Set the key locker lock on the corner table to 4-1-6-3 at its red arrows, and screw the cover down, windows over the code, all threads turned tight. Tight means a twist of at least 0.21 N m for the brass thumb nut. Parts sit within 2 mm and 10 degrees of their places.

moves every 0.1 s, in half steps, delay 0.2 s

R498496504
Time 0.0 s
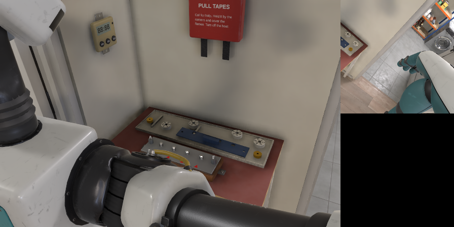C532 R581529336500600500537500593096t515488623i521606624m504606625r487607622l472604602e545536264

hold
Ri501500500r500489501l500498501
Ri502500500m501500500r500458494l502476507
Rm502500500r502436467l506446496
Rr503448447l507438468
Ri501500500r502476456l504462454
Rl502488462
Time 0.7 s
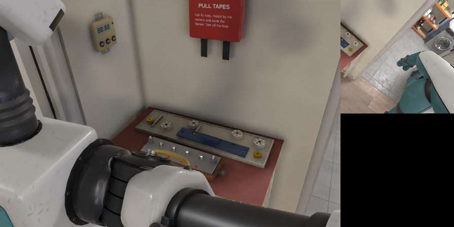C532 R581529336500600500537500593096t515488623i523605624m505606625r488564614l474578609e545536264

Rl500500484
Rr500501495l501500495
Rr500500498 B498503504
Rr500500498 B493512513
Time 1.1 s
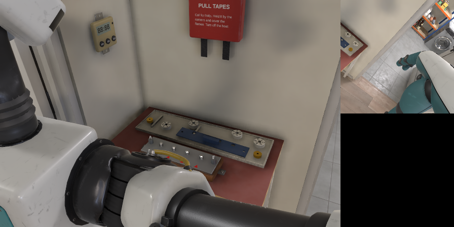C532 R581529336500600500537500593096t515488623i524605624m506606625r490540570l479539562e545536264

Rr500500498l500500499 B486523525
Rr500500498 B480532536
B476538544
B474541547
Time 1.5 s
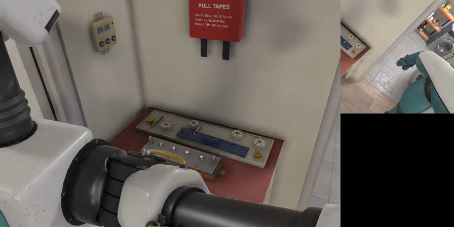C532 R577530340499600500534500594096t515488623i524605624m506606625r490540567l479539560e541536266

R502498498 B475540546
B478535540
B483527531
B490516519
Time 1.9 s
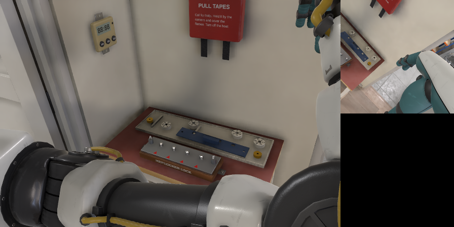C532 R552529353500600500521500598096t515488623i524605624m506606625r490540566l479539559e529536276

hold
hold
hold
hold
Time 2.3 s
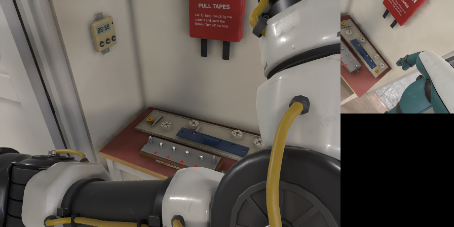C532 R542529358500600500515500599096t515488623i524605624m506606625r490540566l479539559e524537280

hold
hold
hold
hold
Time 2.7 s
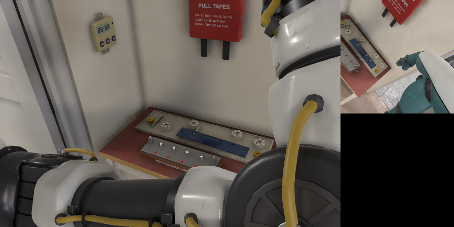C532 R544530358499600500515500599096t515488623i524605624m506606625r490540566l479539559e524536280

hold
hold
hold
R496498504
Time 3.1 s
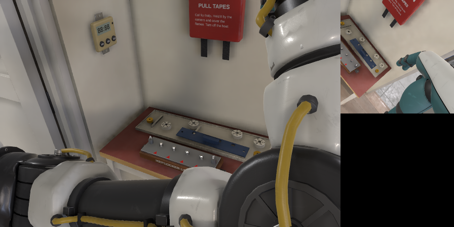C532 R543529358500600500515500599096t515488623i524605624m506606625r490540566l479539559e524537280

R501502512
R508510523
R517522537498498498500
R522532549
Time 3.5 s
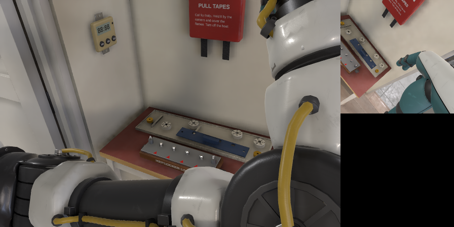C532 R543530359500600500515500599096t515488623i524605624m506606625r490540566l479539559e524537280

R524540558498498498500
R525550566498498498500
R525560574498498498500
R524570582498498498500
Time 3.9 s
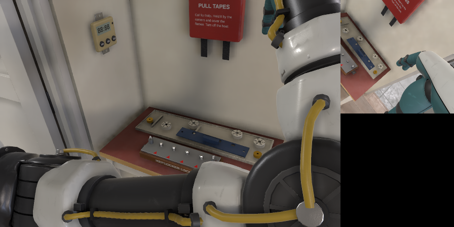C532 R548537368500600499514501599096t515488623i524605624m506606625r490540566l479539559e530541287

R523580589498496498500
R519588589
R512596587500496498500
R504604586e523600572
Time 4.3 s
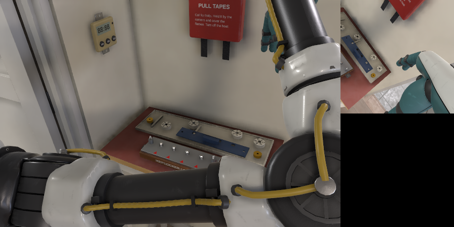C532 R554552384501600497512503599096t515488623i524605624m506606625r490540566l479539559e537550299

R498608584502498498500e513602569
R492608579502498498500e504596560
R485608571e496594550
R478606562502498500500
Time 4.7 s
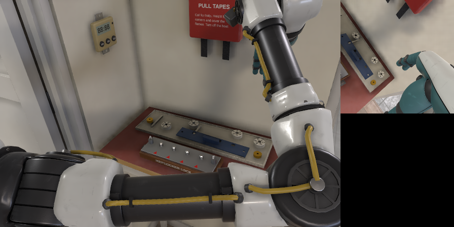C532 R556572400501600497510503599096t515488623i524605624m506606625r490540566l479539559e541569313

R476602552
R473596546502498500500
R471584536502500500500
R472574528502500502500
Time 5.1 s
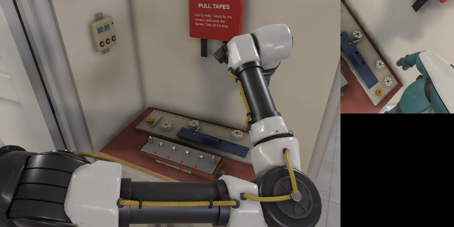C532 R552599416501600498508502600096t515488623i524605624m506606625r490540566l479539559e539588323

R474564522
R475552518502500500500
R479538512
R486522507502502500500
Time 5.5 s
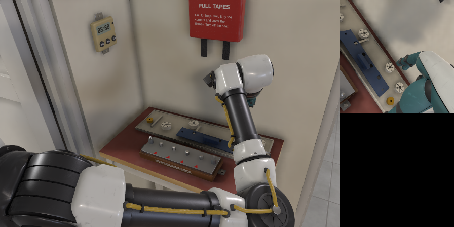C532 R547616422500600499508501600096t515488623i524605624m506606625r490540566l479539559e534603328

R492512503
hold
hold
hold
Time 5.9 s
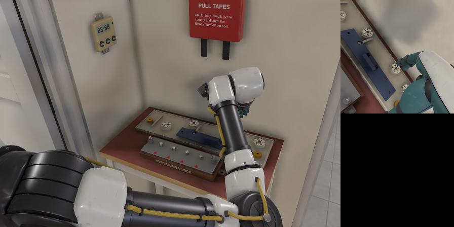C532 R544623424500600500509500600096t515488623i524605624m506606625r490540566l479539559e531608328

hold
R496494498
R494492498
hold
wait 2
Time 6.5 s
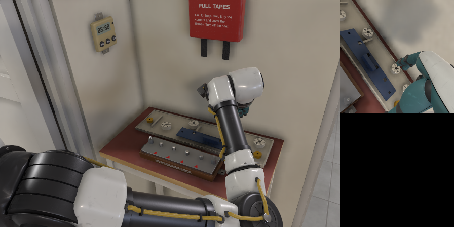C532 R543622424500600500509500600096t515488623i524605624m506606625r490540566l479539559e531608328

R489500517500508500500t500510501i500486501m500489500
R481504538500518500500t500512501i500485501m500488500
R470510558500528500500t500513501i500487500m500488500
R465512569500536500500t500512500i500489500m500488500
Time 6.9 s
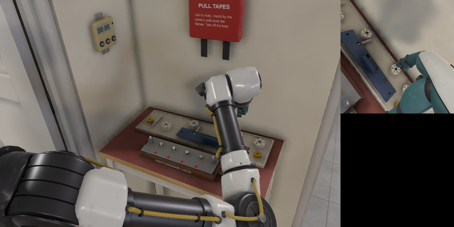C532 R542623426500600500513500599091t515493624i524597626m506600625r490540566l479539559e529610331

R458516579500542500500t500513500i500488500m500488500
R454518586500546498500t500512500i500490500m500488500
R451522592498548498500t500505500i500495500m500495500
R449524594498550498500t500504500i500498500m500495500
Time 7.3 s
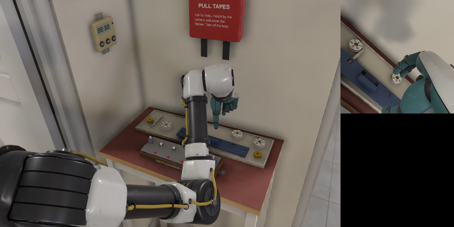C532 R535626442499600500539500592059t515509624i524581626m506585625r490540566l479539559e509624355

R451528592500550498500t500503500
R453532592500548498500i500497500
R454536586500544496500t501514498i499492499m500493498r500501498l500501498
R459540575502540496500t500505499i500497499m500497499r500500499l500501500
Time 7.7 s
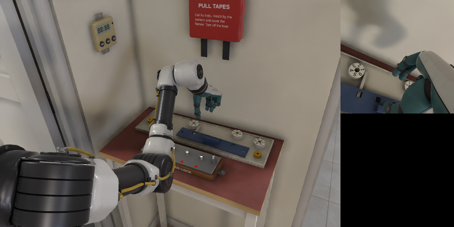C532 R525633461498600499569502573049t515514624i524578625m506579625r490540566l479539559e484622377

R468542556502530498500t500498500i500502500m500501500r500500501l500500501
R480536534502518498500r500500501
R491526515502510498500
R494512502
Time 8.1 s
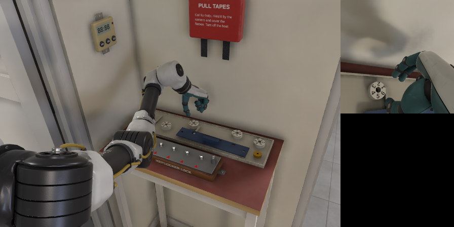C532 R518642476499600499585501553042t515519624i523576625m506577625r490540566l478539559e472611388

Ri500501500
hold
hold
R498518500
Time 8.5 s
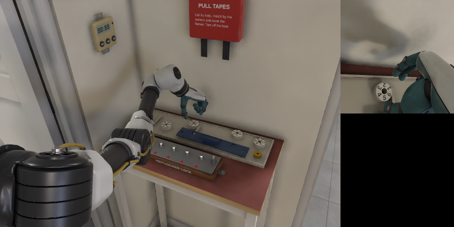C532 R517644477500600500586500551047t515516624i523577625m506578625r490540566l478539560e470610389

R500538500
R500542498
R500532498
R498524498
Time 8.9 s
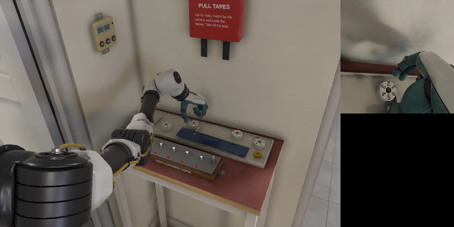C532 R518650477500600500586500551047t515515624i523578625m506578625r490540566l478539560e470610389

R498516498
hold
R498500498
hold
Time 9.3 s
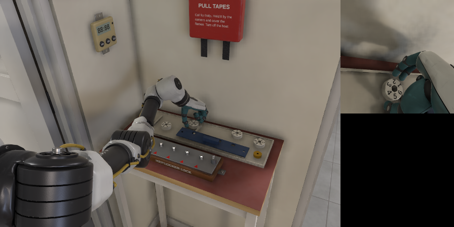C532 R518655478500600500586500551047t515515624i523578625m506578625r490540566l478539560e471611388

hold
Rt500506500i500494500m500495500
Rt500512500i500488500m500488500
Rt500512500i500488500
Rt500507500i500496500
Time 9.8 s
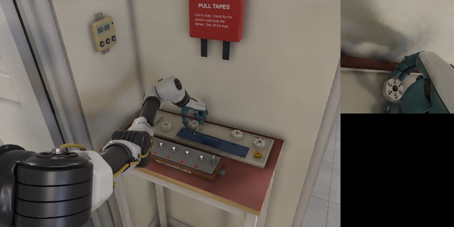C532 R518656478500600500586500551046t515516624i523577625m506577625r490540566l478539560e471611388

Rt501507498m500499499r500500499l501500499
Rt502517495i499495498m500496497r500500497l501500497
Rt502523493i499491497m500492496
Rt502521494i499490497r500500497
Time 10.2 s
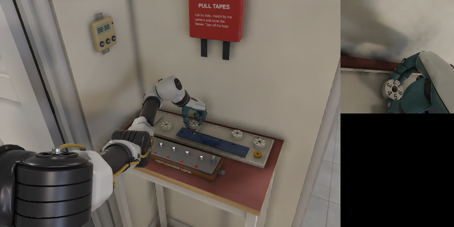C532 R518655478500600500586500551034t515521625i524570626m506571626r490540566l478539560e471611388

R498498496t501521495i498486497m500488497r500500497l501501497
hold
R498494498r500500497
R498478498t502522494i499488497r500500497l500500498
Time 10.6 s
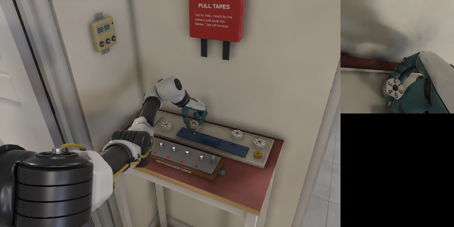C532 R518656478500600500586500551032t515524624i524571625m506572625r490540562l479539556e471611388

R496456496500498500500
R487430487500490500500r500501497l500500498
R476418474500480500500
R465436458500466500500
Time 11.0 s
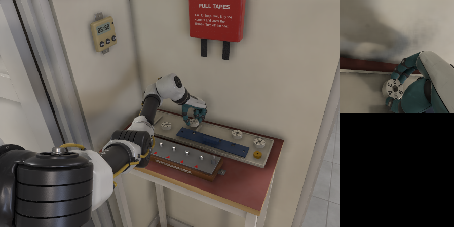C532 R518652478500600500586500551032t515523624i524570625m506570625r490540559l479540553e471611388

R454464447500456500500i498489497r500501499l500501499
R447484440500448500500
R439490430498440500500
R432494421498432500500r499501499l500501499
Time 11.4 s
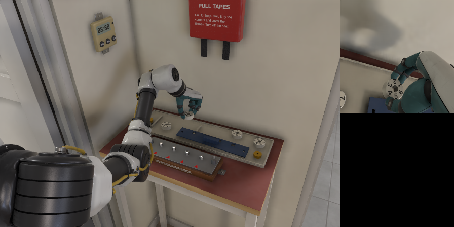C532 R511640470500600500572500569032t515523624i524569625m506570625r490541557l479540552e469621382

R428496417498426500500
R430500421500428502500
R434508427500434502500
R445518438498446502500
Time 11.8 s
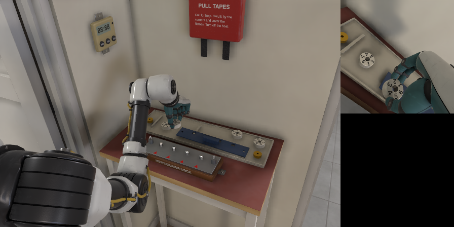C532 R498638454501600500533499595032t515523624i524570625m506570625r490542556l478542551e467634369

R465526462498466500500
R483526483498484500500t503523493r500501500
R492514495
hold
